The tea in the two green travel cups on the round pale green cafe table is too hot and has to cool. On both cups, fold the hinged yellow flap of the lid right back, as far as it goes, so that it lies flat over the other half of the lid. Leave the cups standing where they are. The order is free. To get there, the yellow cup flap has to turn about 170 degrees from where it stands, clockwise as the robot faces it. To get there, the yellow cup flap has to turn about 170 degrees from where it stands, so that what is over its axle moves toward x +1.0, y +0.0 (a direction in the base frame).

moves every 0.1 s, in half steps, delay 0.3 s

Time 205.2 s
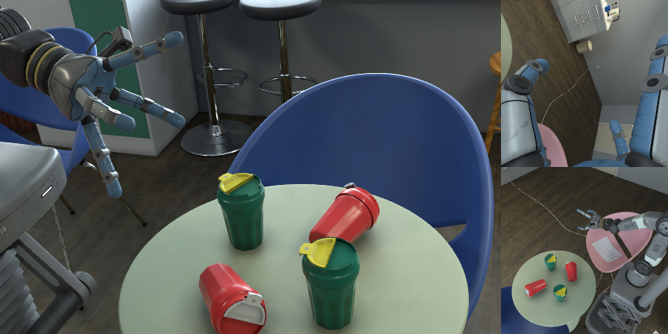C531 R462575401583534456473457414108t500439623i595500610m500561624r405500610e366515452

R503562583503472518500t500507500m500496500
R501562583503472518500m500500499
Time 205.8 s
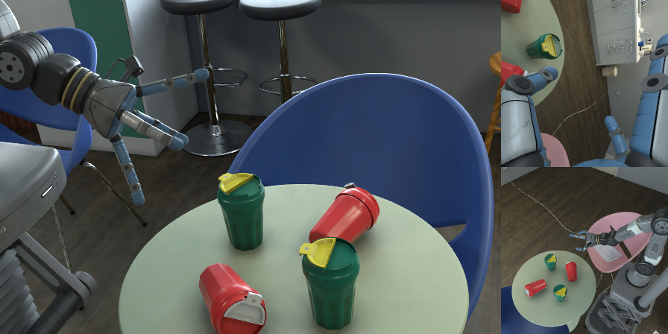C531 R464598430584553485510458410085t500451623i595500610m500549623r405500610e372516451

R503564583503470516500
R503564583503468516500
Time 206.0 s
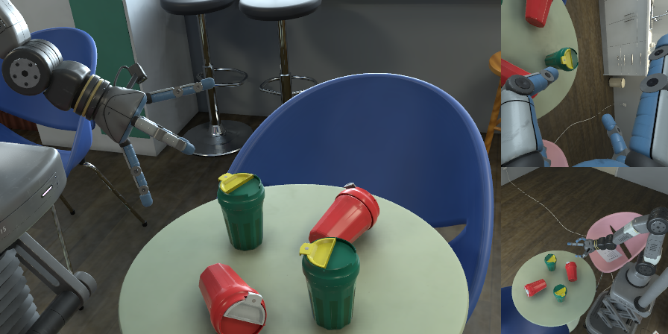C531 R464603437582557492520460410079t500451623i594500610m500543623r406500610e376516451

R503562581503468516500
R505562580502470514500
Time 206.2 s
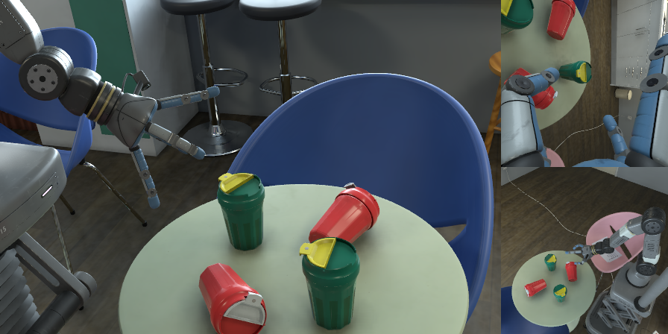C531 R464610447578562502532462413080t500452623i594500610m500546623r406500610e382517451

R505564580500470512500
R507566580500470510500
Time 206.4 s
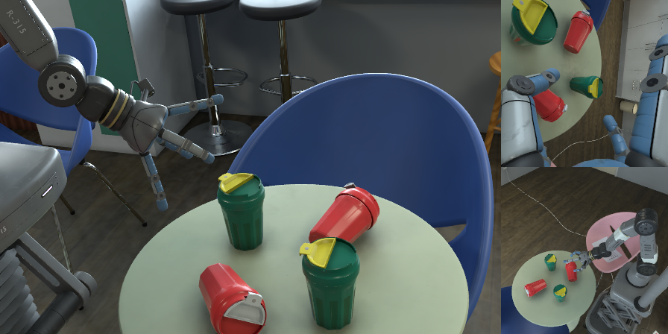C531 R465619458572568513547466419080t500453623i594500610m500546623r406500610e389520452

R507564578502472510500
R508560574501474508500
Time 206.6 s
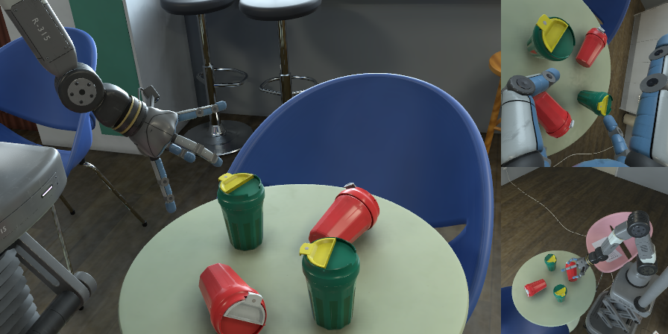C531 R466624465568571519555468423080t500453623i594500610m500547623r406500610e396523454

R509556565501476506500
R507548554503482504500
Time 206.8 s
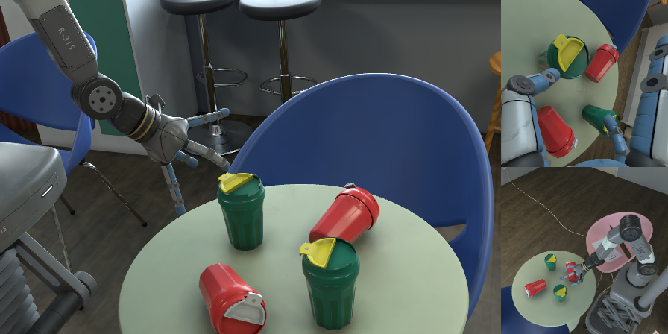C531 R467634476562574527566471431080t500453623i594500610m500547623r406500610e403527457

R506536539502486502500
R503518520
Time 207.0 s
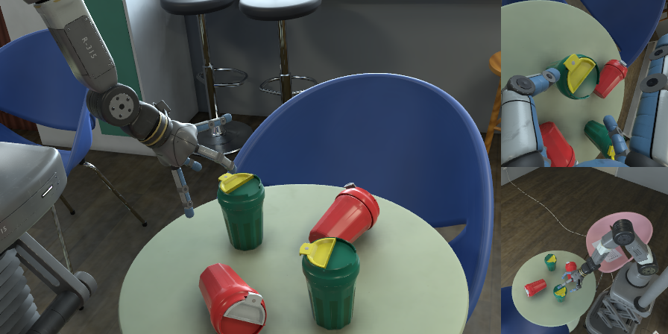C531 R467639482558575532572472436080t500453623i594500610m500547623r406500610e409532461

hold
hold
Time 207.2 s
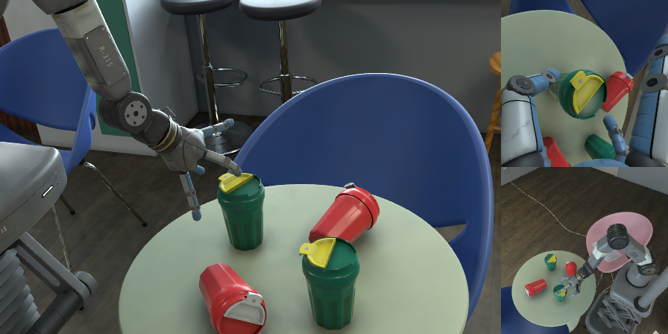C531 R469646490553576537577474442080t500453623i594500610m500547623r406500610e414537464

R498496498
hold
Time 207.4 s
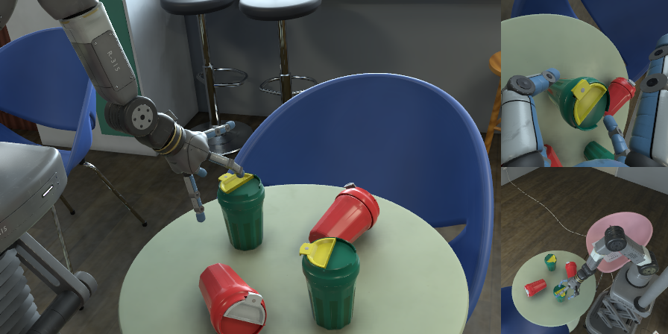C531 R469648492552576538578474444080t500453623i594500610m500547623r406500610e416540465

hold
R498496498
R496494499
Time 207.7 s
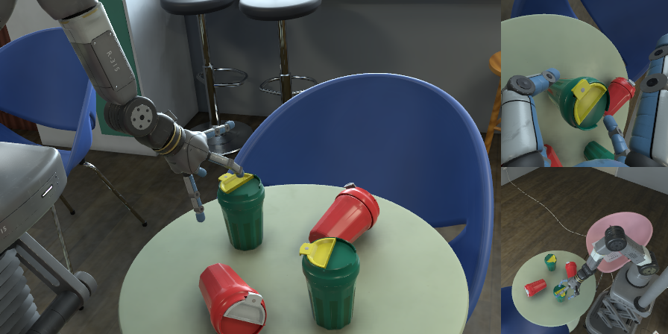C531 R469647492552576538578474444080t500453623i594500610m500547623r406500610e416540465

hold
hold
hold
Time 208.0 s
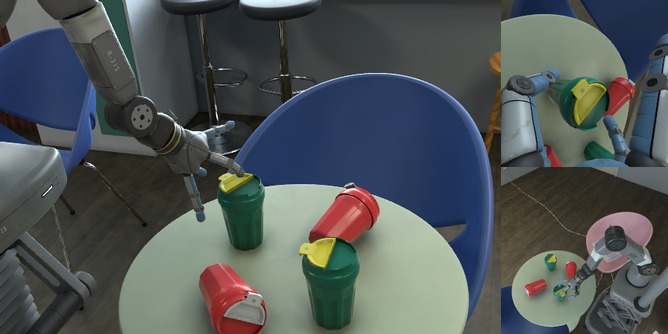C531 R469647492552576538578474444080t500453623i594500610m500547623r406500610e416540465

R493486481
R490476465500502500500
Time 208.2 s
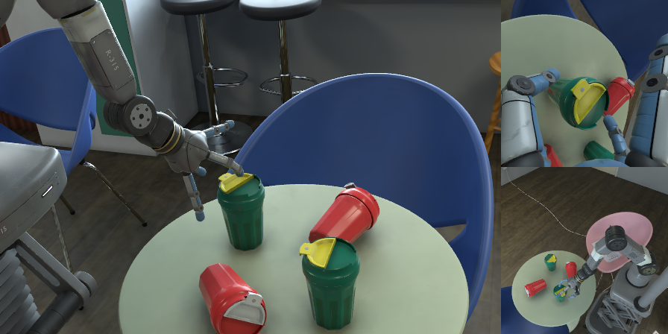C531 R469647492553576538578474443080t500453623i594500610m500547623r406500610e415539465

R492480473
R494492491500502500500
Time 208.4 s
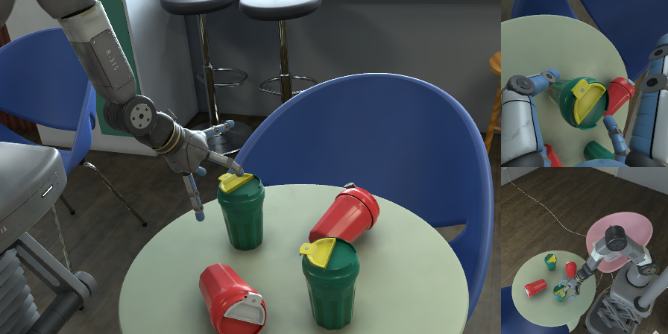C531 R469647491552576538578474444080t500453623i594500610m500547623r406500610e415539465

R498498498
hold
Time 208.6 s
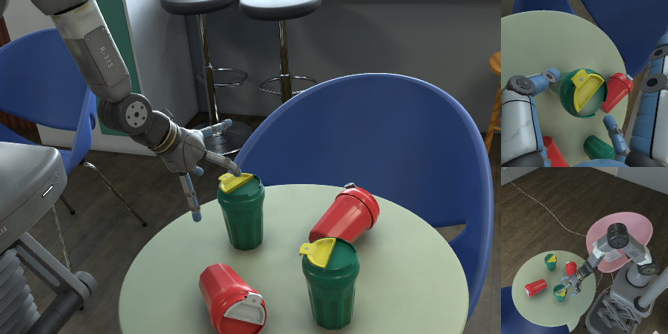C531 R468644487553576538578474443080t500453623i594500610m500547623r406500610e414537462

R500500500t500505500m500494500
R510518509t500511500m500488500
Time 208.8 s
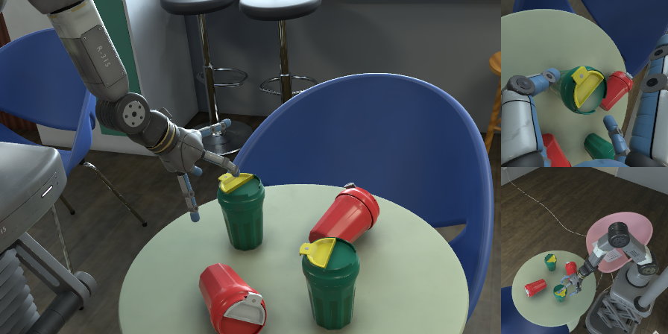C531 R468644487553576537578474443080t500453623i594500610m500547623r406500610e413536462

R519538519500502500500t500511500m500488500
R524540520t500512500m500488500
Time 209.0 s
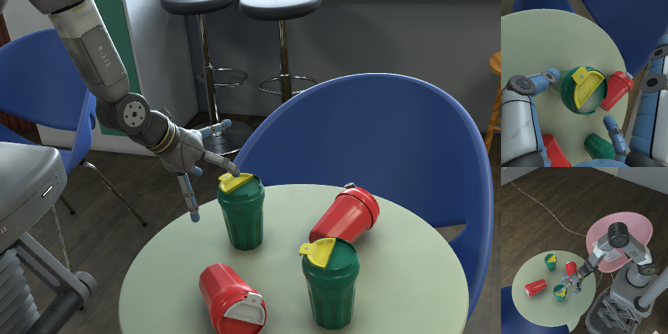C531 R468644487553576537578474442080t500453623i594500610m500546623r406500610e413537462

R523530515t500512500m500488500
R515520508t500505500m500496500
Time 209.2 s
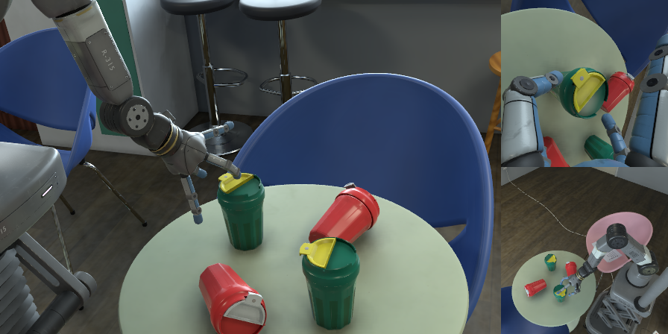C531 R469647488553576537577474442067t500459623i594500610m500540623r406500610e415538463

R509510503t500505499i501500499m500492498r499500499
R502506500t500506498i498500501m500490497r502500501
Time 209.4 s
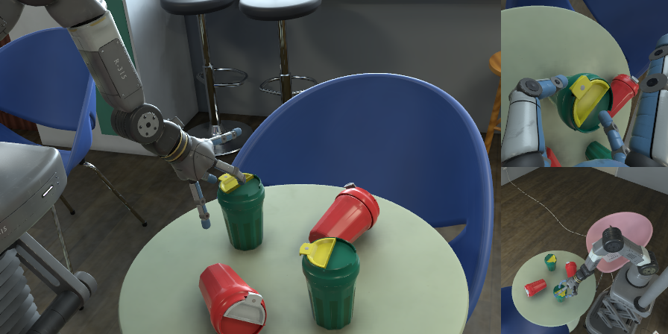C531 R472651490553576537577474442058t500464623i594500610m500535623r406500610e418543465

R502504500500500502500t500507498i496500503m500489497r504500503
R502504500505500505500t500508498i495500504m500488497r505500504
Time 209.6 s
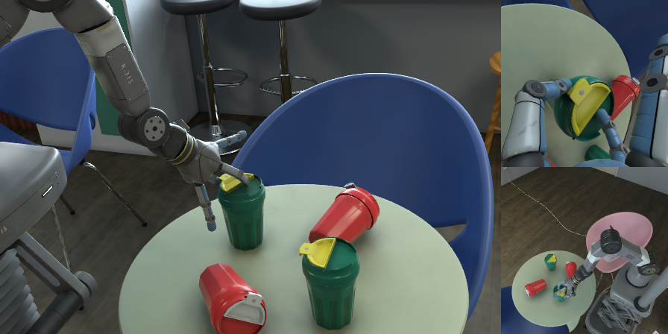C531 R474653491553576537577474442047t500470623i594500610m500531623r406500610e420545466

R502502500510500511500t500508498i496500503m500488497r504500503
R500502498512500512500t500506498m500492498
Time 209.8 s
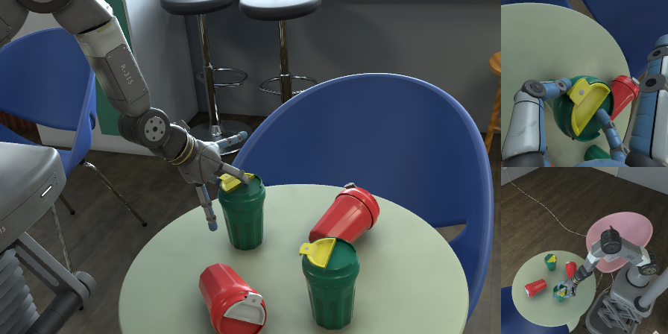C531 R474653491554576537577474442047t500470623i593500611m500530623r407500611e420546466

R500502498512500514500
R498502498512500514500t500507498m500490498
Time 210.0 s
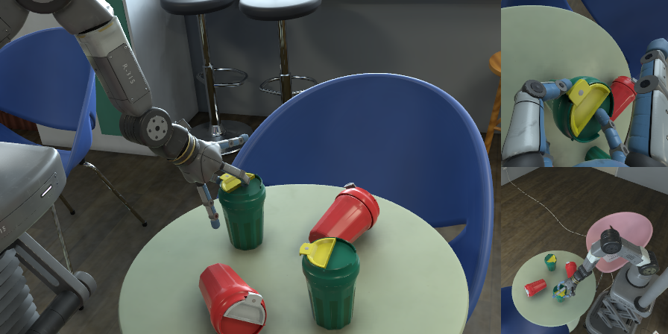C531 R474653492552576539577477441044t500471623i588500616m500528622r412500616e420546465

R496504499512500514500
R496504499t500506498i501500500m500491498r499500500
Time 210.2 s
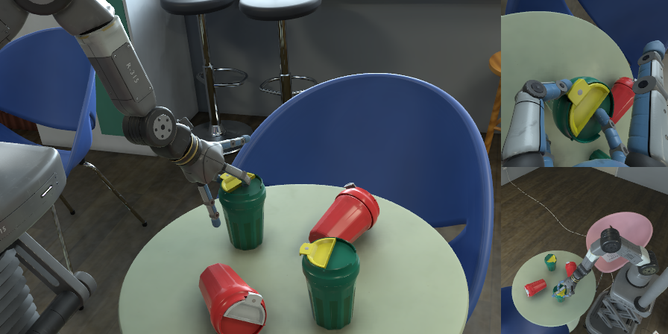C531 R475652491550576541578481440044t500471623i586500617m500528622r414500617e420546464

Rt500506498
hold
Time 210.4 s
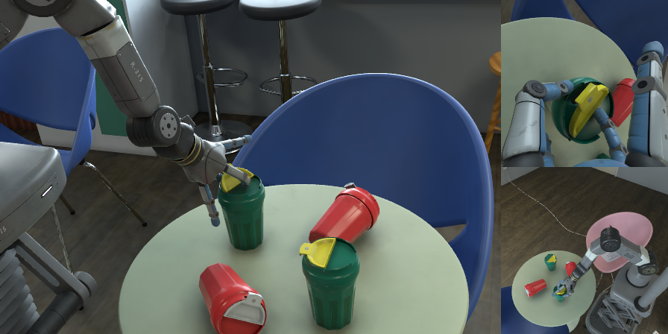C531 R475652491546577545579488440039t500473622i585500617m500526621r415500617e421546462

Ri499500501r501500501
R496504499i497500502r503500502
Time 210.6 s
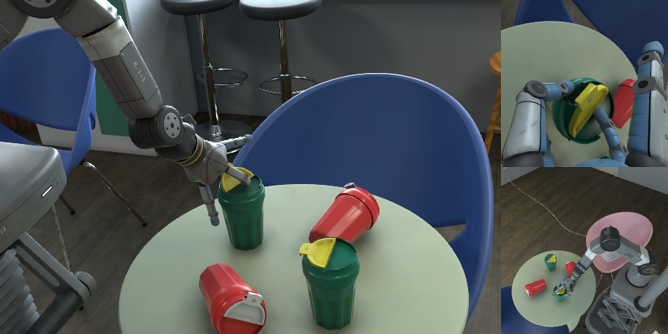C531 R475652491545576546579491439039t500473622i585500618m500525621r415500618e421546461

R497494496498500500500
R499482494493500495500i499500501m500493499r501500501
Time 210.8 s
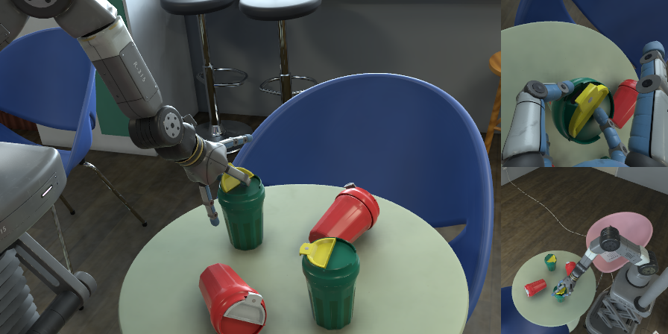C531 R475652491545576547579491439038t500474622i585500617m500525621r415500617e421546461

R505468491492500491500m500496500
R510460486492500491500t500501500i502500499r498500499
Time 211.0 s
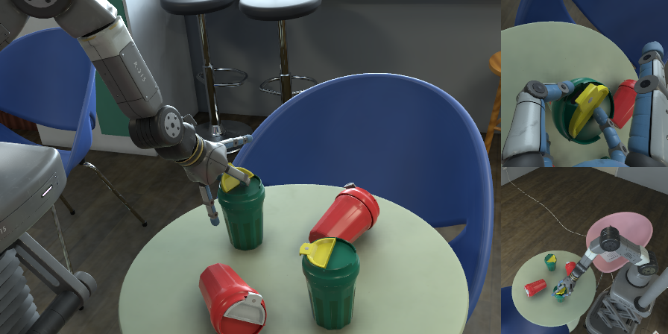C531 R475652491544577547579491439037t500474622i585500618m500524620r415500618e421546461

R517460479492500491500t500494502i511500492m500510503r489500492
R522464476492500491500
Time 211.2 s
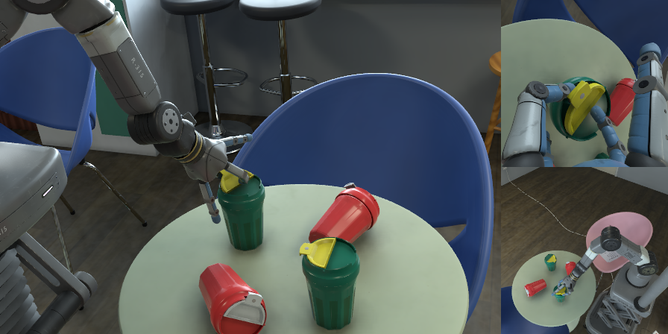C531 R475650491546577544579487440028t500478621i583500619m500519620r417500619e420545462

R526474473492500491500t500495502
R526484473492500491500i505500496m500504501r495500496
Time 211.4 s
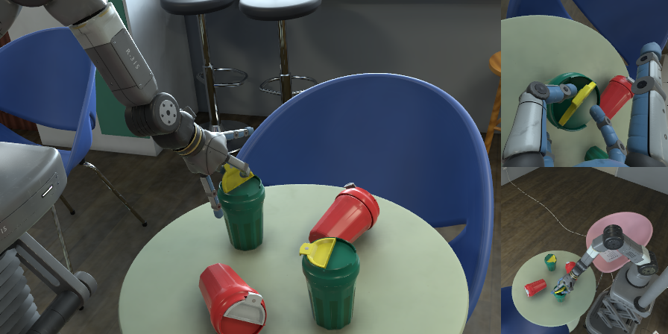C531 R476647490548577543578484440027t500478621i584500618m500519620r416500618e418542461

R522496474490500491500i504500497r496500497
R519504479490500491500
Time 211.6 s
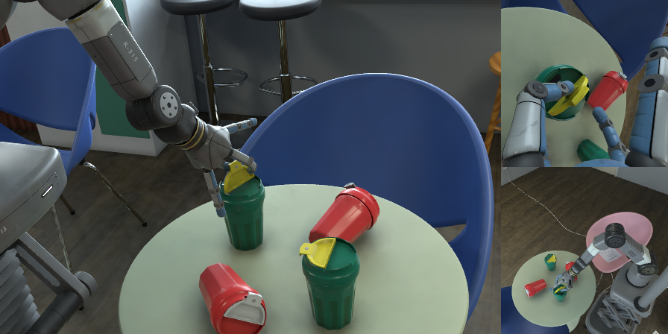C531 R480642486551576540578479441039t500473622i592500613m500526622r408500613e417540460

R512512486492500491500
R505516491492500491500
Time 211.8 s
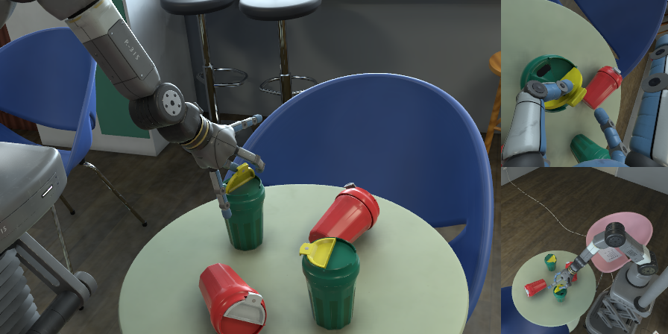C531 R483642484554576538577474442043t500472623i594500610m500528623r406500610e417540459

R499518496
R496516501
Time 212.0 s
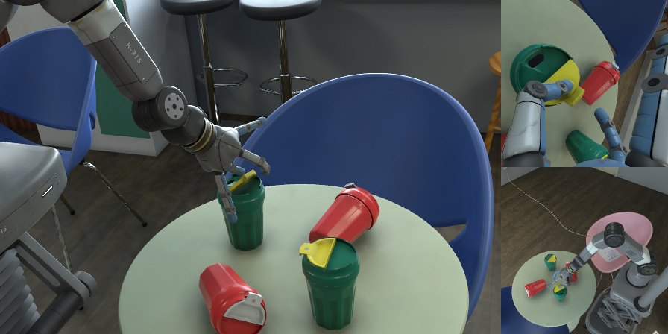C531 R485642482556575535576470443043t500472623i595500610m500528623r405500610e417541459

R494512503500500498500
R492510503
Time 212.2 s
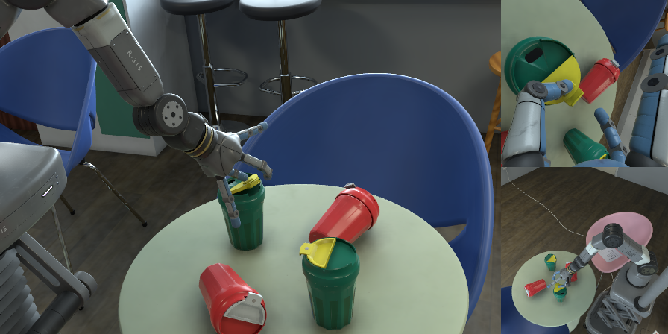C531 R485645481558574533575466444043t500472623i595500610m500528623r405500610e419542459

hold
Rt500496501
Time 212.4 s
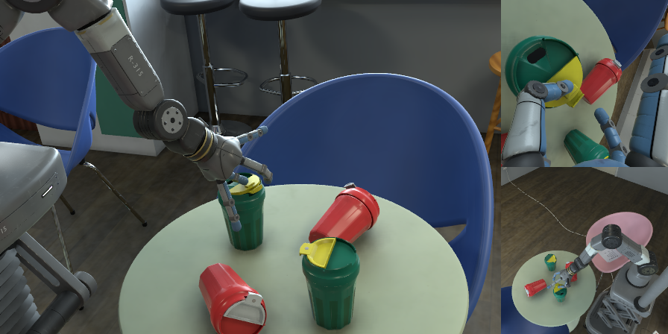C531 R485646481558574533575466443042t500473623i595500610m500528623r405500610e420544459

Rt500494502
Rt500493502
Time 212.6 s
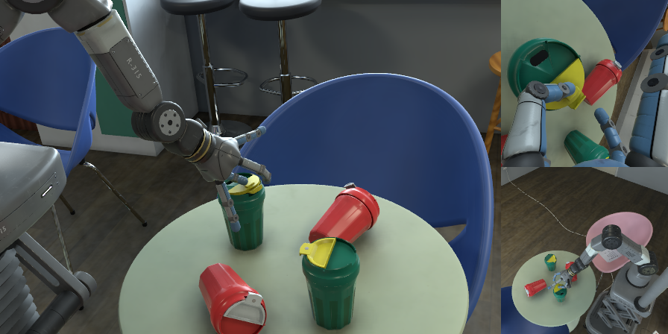C531 R485647482559574533575466444039t500476622i595500610m500528623r405500610e420544460

R497502496t500485502m500506500
R500486490502502498500t500470501m500518500
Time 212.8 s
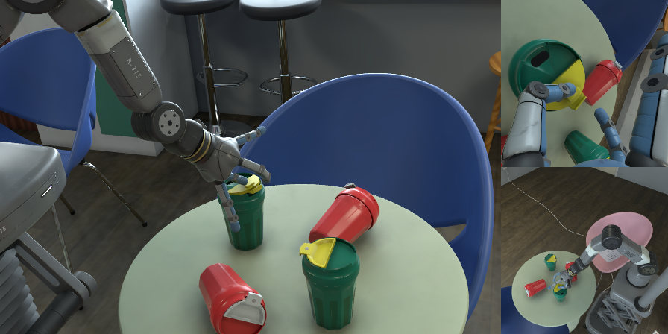C531 R485647482559574533575466444038t500477621i595500610m500528623r405500610e420544460

R502466477504502497500t500465500m500519500
R511450456507502495500t500470498
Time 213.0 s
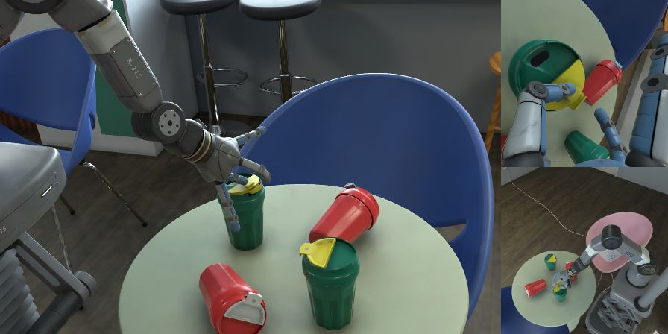C531 R485647482559574533575466444039t500476621i595500610m500528623r405500610e420544460

R515446433512502496500t500496500
R519458418514502498500t500508501
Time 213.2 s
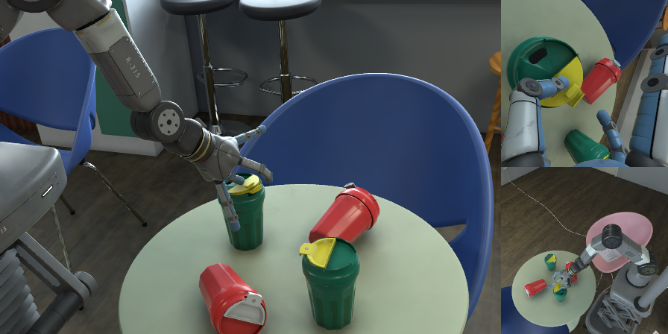C531 R485645480559573534574466443065t500458623i595500610m500537623r405500610e419543459

R524474411512502500500
R526488411509502503500
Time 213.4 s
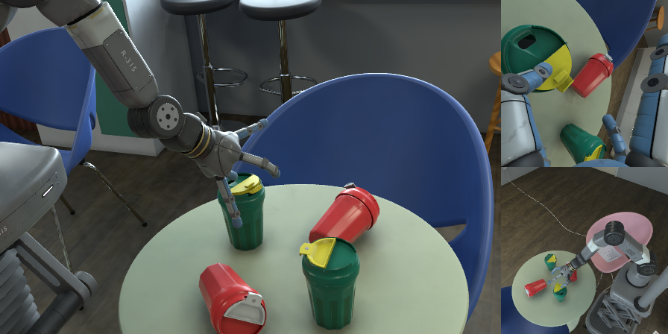C531 R487640475561571535573466441092t500441622i595500610m500546623r405500610e418541456

R528498408505502505500t500503500
R528508410501498506500
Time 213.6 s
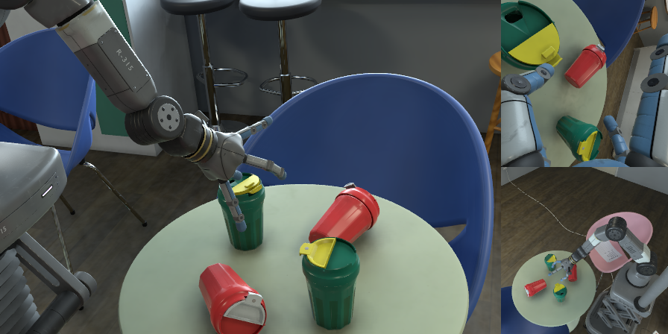C531 R488636468561569538573468440088t500445623i595500610m500547623r405500610e416539450

R530514412499496506500
R530522422495496509500
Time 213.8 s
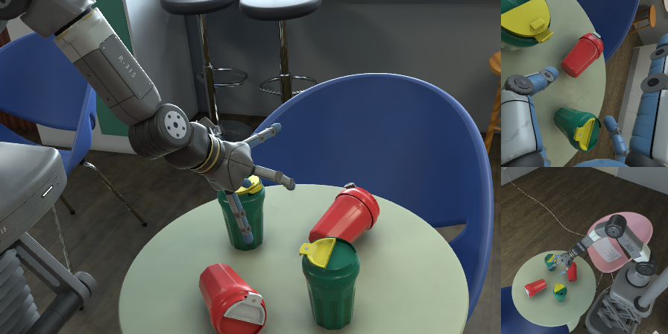C531 R492635456561569540573472438083t500451623i595500610m500547623r405500610e417541444

R529528432491494510500
R526530447491494506500
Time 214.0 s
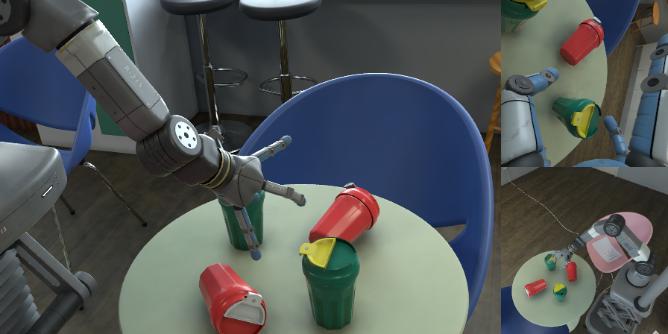C531 R495637447559570541574474439082t500452623i595500610m500547623r405500610e418544438

R520526464493496505500
R511514482494498503500
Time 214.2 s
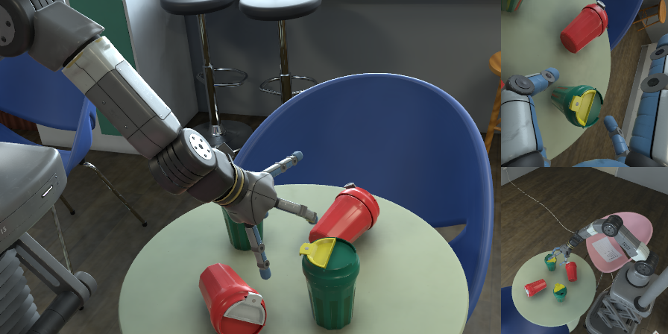C531 R499639438555573541576475440082t500452623i595500610m500547623r405500610e420549434

hold
hold
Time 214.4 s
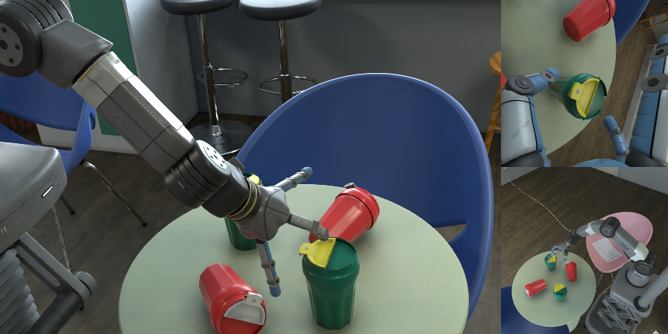C531 R502643433553575540578475443082t500452623i595500610m500547623r405500610e422555431

hold
hold
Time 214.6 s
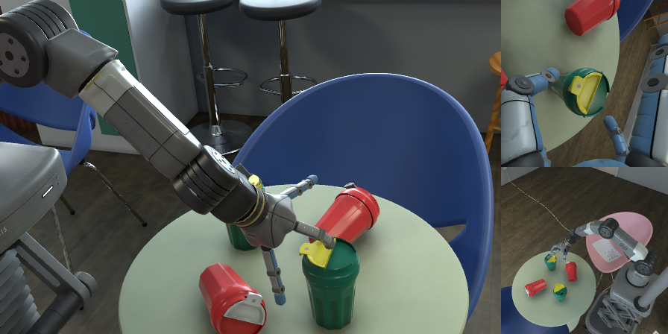C531 R503644432551576539579475444082t500452623i595500610m500547623r405500610e424558430

hold
R503518493500502500500t500511500m500488500
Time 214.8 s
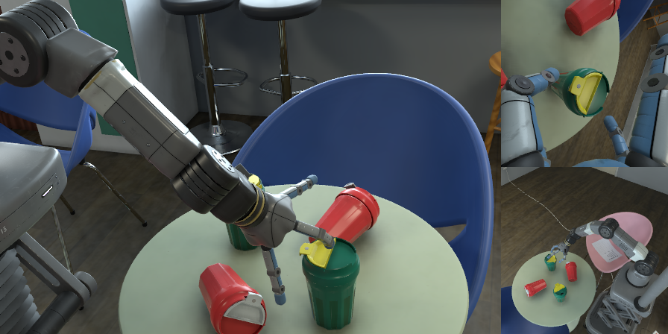C531 R503644432552576539579475444082t500452623i595500610m500547623r405500610e424558430

R511536490
R516538497t500512500m500488500
R519530507500502498500t500512500m500488500
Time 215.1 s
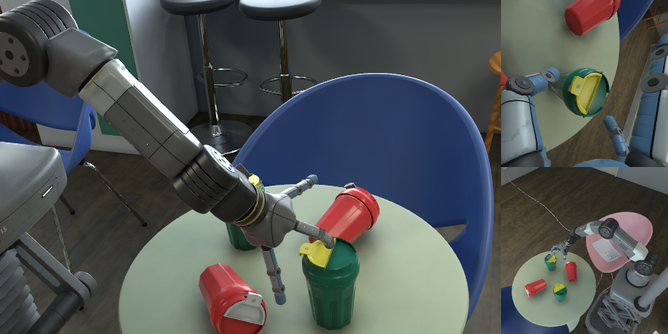C531 R503645432552576539579475444082t500452623i595500610m500547623r405500610e424558430

R516520510t500512500m500488500
R509510507t500502499i501500499m500496499r499500499
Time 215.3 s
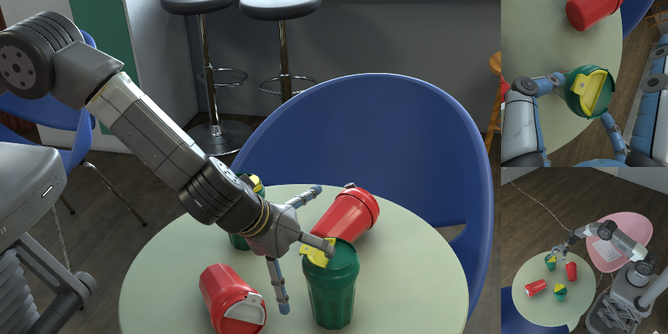C531 R505650431552577538579475443064t500461623i595500610m500539623r405500610e425562429

R503504504t500505498i499500501m500491498r501500501
R502504502502500502500i497500502r503500502
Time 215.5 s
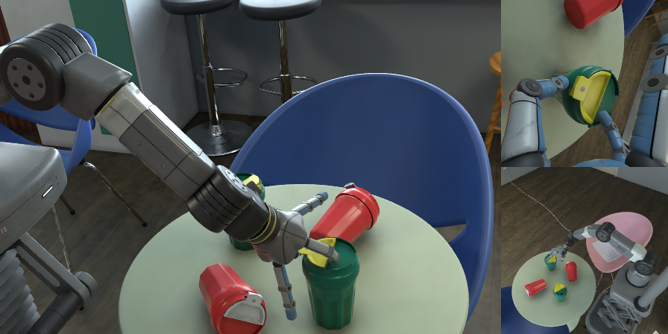C531 R507653432552576538578475443052t500468623i595500610m500533623r405500610e426566430

R500502502503498508500i496500503r504500503
R498502502504498513500
